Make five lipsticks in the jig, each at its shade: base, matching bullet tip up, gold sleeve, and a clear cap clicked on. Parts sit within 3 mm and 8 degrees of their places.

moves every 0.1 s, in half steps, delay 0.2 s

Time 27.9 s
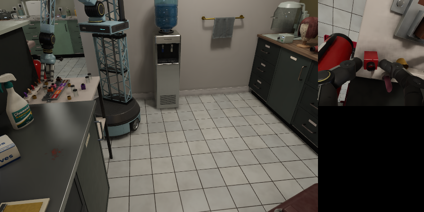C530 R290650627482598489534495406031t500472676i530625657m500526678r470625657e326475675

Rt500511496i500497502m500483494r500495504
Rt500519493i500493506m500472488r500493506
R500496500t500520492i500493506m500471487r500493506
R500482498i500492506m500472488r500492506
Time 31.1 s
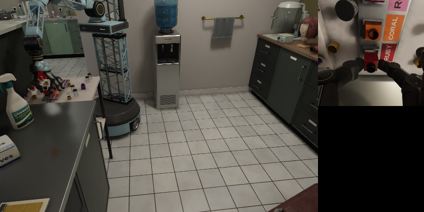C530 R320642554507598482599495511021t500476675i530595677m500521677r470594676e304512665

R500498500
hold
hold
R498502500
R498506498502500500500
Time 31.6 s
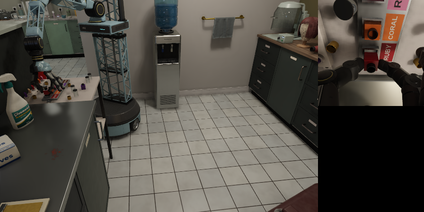C530 R320642554507598481599495511021t500476675i530595677m500521677r470594676e304512665

R500508498
R500508498
R500508500
R500508502
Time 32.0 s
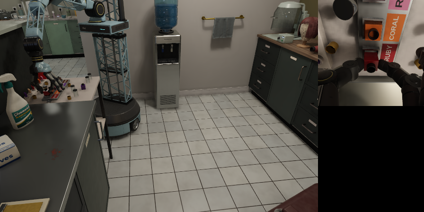C530 R320643554507598482599495511021t500476675i530595677m500521677r470594676e305513664

R500510502
R500512500t500510496m500484494
R500512500t500503499m500494498
R500510500t500499500m500501500
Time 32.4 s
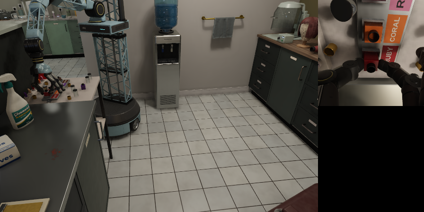C530 R320645554507598482599495511021t500476675i530595677m500521677r470594676e305515664

hold
Rt500499500m500501500
Rt500499500
Rt500497500m500502500
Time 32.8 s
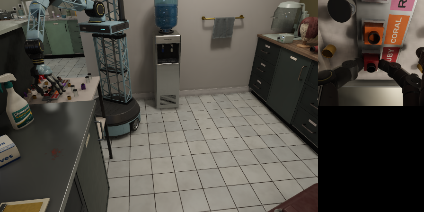C530 R320647554507598482599495511025t500475675i530595677m500523678r470594676e305516663

Rt500495500m500504500
Rt500496500
Rt500498500i500512493m500503500r500513494
R500492500t500499500i500517491m500502500r500520489
R500478500i500520489r500520488
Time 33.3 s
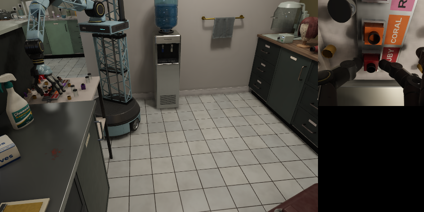C530 R320647554507598482599495511032t500471675i530595677m500526678r470594676e305516663

R500466504i500518488r500515490
R503462508r500512490
R516468521500498498500t500499500i500509493r500509493
R534478541500496498500i500505496r500505496
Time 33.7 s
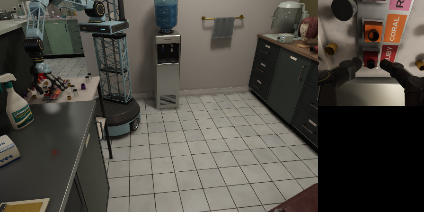C530 R320643554507598482599495511034t500470675i530616665m500528678r470615665e305513664

R549486560500494500500i500505496
R561492571500494500500
R569496572500494500500
R574500568500492500500r500501499
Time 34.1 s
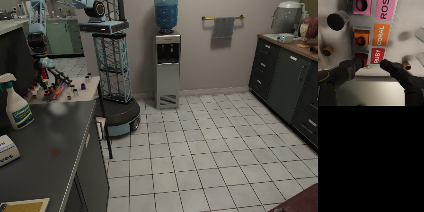C530 R326638562508598481599494514035t500469675i530623658m500528678r470623658e305503668

R582502561500492500500i500502498
R583506555500492500500
R585508549500492500500
R584510543502494500500
